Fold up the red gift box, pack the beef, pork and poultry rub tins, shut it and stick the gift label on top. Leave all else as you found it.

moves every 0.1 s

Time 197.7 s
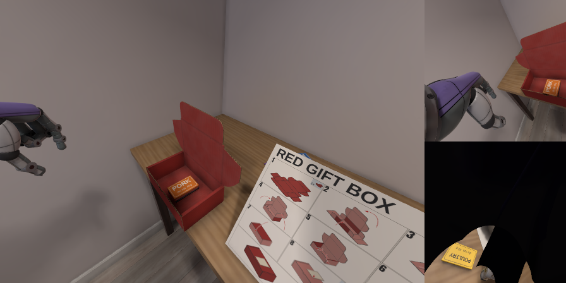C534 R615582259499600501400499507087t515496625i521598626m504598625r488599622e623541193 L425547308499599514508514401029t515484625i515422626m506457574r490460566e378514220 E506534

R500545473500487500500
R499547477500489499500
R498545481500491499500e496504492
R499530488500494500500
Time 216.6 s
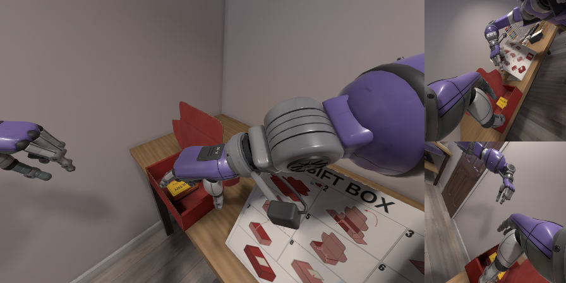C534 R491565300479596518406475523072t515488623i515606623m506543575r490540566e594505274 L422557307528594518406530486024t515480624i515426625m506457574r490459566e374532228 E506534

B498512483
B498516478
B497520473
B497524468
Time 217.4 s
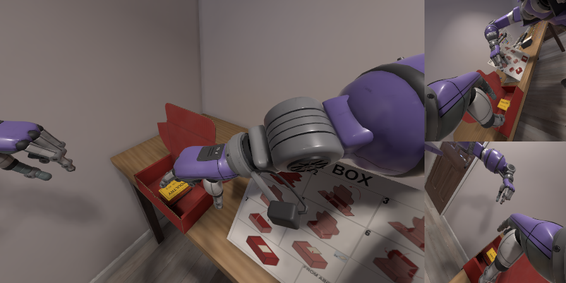C534 R491565300479596518406475523072t515488623i515606623m506543575r490540566e595505274 L423557307528594518406530486024t515480624i515426625m506457574r490459566e375532228 E506534

B496535451
B496537448
B496538447
B496540445
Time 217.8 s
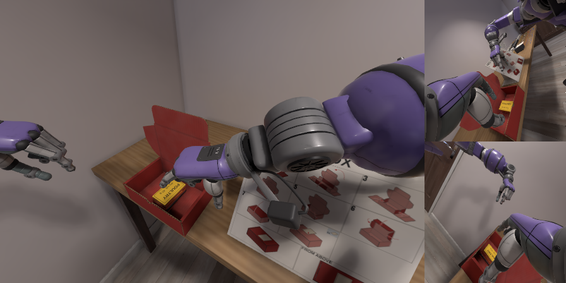C534 R491565300479596518406475523072t515488623i515606623m506543575r490540566e595505274 L423557307528594518406530486024t515480624i515426625m506457574r490459566e375532228 E506534

B496540446
B496540445
B496539445
B496538447
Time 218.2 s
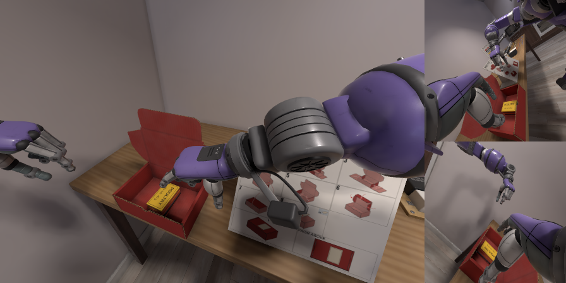C534 R491565300479596518406475523072t515488623i515606623m506543575r490540566e595505274 L423557307528594518406531486024t515480624i515426625m506457574r490459566e375533228 E506534

B496537449
B496535452
B496532455
B497530458
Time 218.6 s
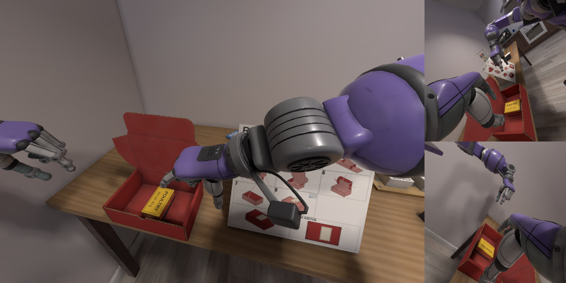C534 R491565300479596518406475523072t515488623i515606623m506543575r490540566e595505274 L423557307528594518406531486024t515480624i515426625m506457574r490459566e375533228 E506534

B497528460
B497526464
B497522469
B497519474
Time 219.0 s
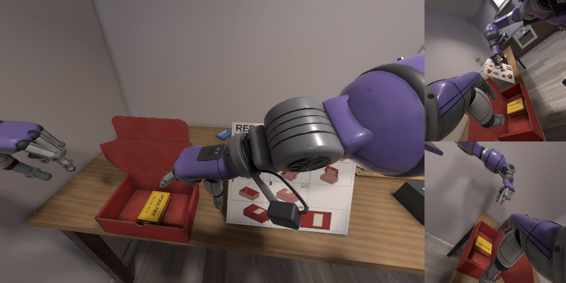C534 R491565300479596518406475523072t515488623i515606623m506543575r490540566e595505274 L423557307528594518406531486024t515480624i515426625m506457574r490459566e375532228 E506534

B498515479
B499511485
B499507490
hold
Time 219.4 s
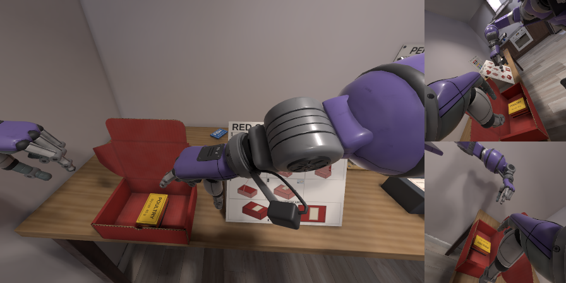C534 R491565300479596518406475523072t515488623i515606623m506543575r490540566e595505274 L423557307528594518406531486024t515480624i515426625m506457574r490459566e375532228 E506534

hold
hold
hold
hold
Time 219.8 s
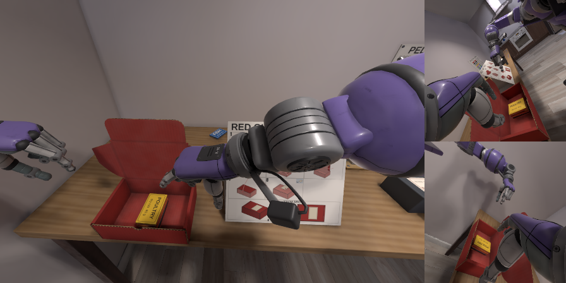C534 R491565300479596518406475523072t515488623i515606623m506543575r490540566e595505274 L423557307528594518406530486024t515480624i515426625m506457574r490459566e375532228 E506534

hold
hold
hold
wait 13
R503495511500497501500t500510502i499489502 L496501511500505500500
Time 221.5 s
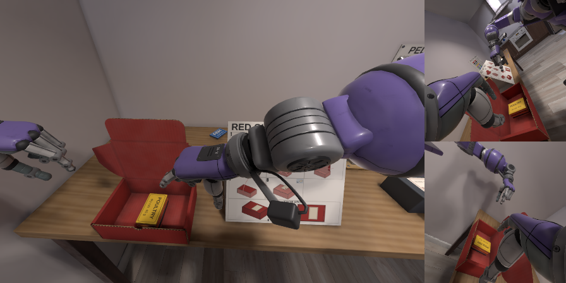C534 R491565300479596517406475522072t515488623i515606623m506543575r490540566e595505274 L422557308528594518406530487024t515480624i515426625m506457574r490459566e375533228 E506534

R505489522501494503500t500515502i499483502 L492502523500510500500
R506486529502492504500t500516501i500483501 L493503528500512499500
R506488529502491504500t500511500i500488500 L495503527501512499500
R505490527503489503500t500510500i500488500 L498501523503511499500
